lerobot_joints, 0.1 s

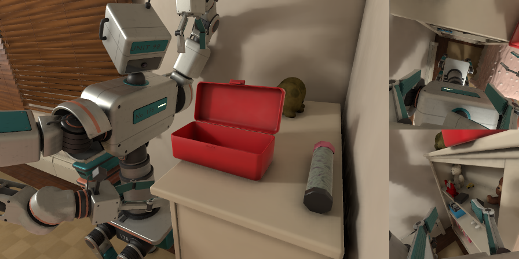R joints 74 113 -82 140 -17 39 -111, 395 -285 220, 42 86 -28, 90 -44 -1, 83. L joints 167 16 -91 79 -90 150 -165, 335 71 572, 0 0 -100, 0 -100 0, 144. Torso joints 187. Camera 776 -701 635, -47 80 -38, 87 49 -5
{"right_j1.pos": 74.3, "right_j2.pos": 113.4, "right_j3.pos": -82.0, "right_j4.pos": 140.1, "right_j5.pos": -16.7, "right_j6.pos": 39.3, "right_j7.pos": -111.2, "right_grip.pos": 58, "left_j1.pos": 166.9, "left_j2.pos": 15.6, "left_j3.pos": -91.2, "left_j4.pos": 79.0, "left_j5.pos": -90.0, "left_j6.pos": 149.5, "left_j7.pos": -164.8, "left_grip.pos": 100, "t1.pos": 186.7}

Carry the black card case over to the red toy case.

{"right_j1.pos": 73.1, "right_j2.pos": 101.4, "right_j3.pos": -86.4, "right_j4.pos": 141.3, "right_j5.pos": -12.1, "right_j6.pos": 20.5, "right_j7.pos": -109.1, "right_grip.pos": 55, "left_j1.pos": 166.9, "left_j2.pos": 15.7, "left_j3.pos": -91.2, "left_j4.pos": 79.0, "left_j5.pos": -89.9, "left_j6.pos": 149.5, "left_j7.pos": -164.8, "left_grip.pos": 100, "t1.pos": 186.7}
